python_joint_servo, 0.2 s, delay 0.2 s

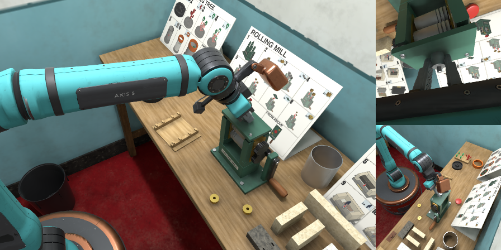R joints 19 -4 100 3 50 -5, 710 -220 234, 54 -15 -83, 27 96 0, 23. Camera 226 -553 800, 43 53 -73, 77 -64 0
arm.servo_j([0.340, -0.063, 1.741, 0.050, 0.870, -0.082])
arm.gripper.move(0.023)

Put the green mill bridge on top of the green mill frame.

arm.servo_j([0.339, -0.064, 1.759, 0.050, 0.851, -0.083])
arm.gripper.move(0.000)
